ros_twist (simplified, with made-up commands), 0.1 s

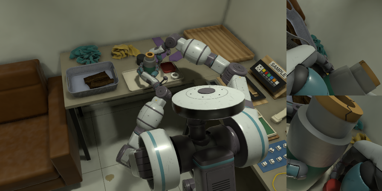R 923 -79 861, 1 0 -100, 58 81 0, 37, tips 21 29 153, 30 86 155, 6 86 154. L 845 -19 919, 92 -40 0, -40 -92 -2, 78, tips 26 -10 154, 31 -109 155, 6 -108 154. Base. Camera -271 370 1890, 65 -20 -73, -28 -96 2

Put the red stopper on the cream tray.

right_twist: {linear: {x: 0.000, y: 0.000, z: 0.000}, angular: {x: 0.00, y: 0.00, z: 0.00}}
right_gripper: {position: 0.038}
right_thumb: {thumb_x: 0.000, thumb_y: -0.011, thumb_z: 0.000}
right_index: {index_x: 0.000, index_y: 0.011, index_z: 0.000}
right_middle: {middle_x: 0.000, middle_y: 0.010, middle_z: 0.000}
left_twist: {linear: {x: 0.000, y: 0.000, z: 0.000}, angular: {x: 0.00, y: 0.00, z: 0.00}}
left_gripper: {position: 0.063}
left_thumb: {thumb_x: 0.000, thumb_y: 0.000, thumb_z: 0.000}
left_index: {index_x: 0.000, index_y: 0.000, index_z: 0.000}
left_middle: {middle_x: 0.000, middle_y: 0.000, middle_z: 0.000}
cmd_vel: {linear: {x: 0.000, y: 0.000}, angular: {z: 0.00}}
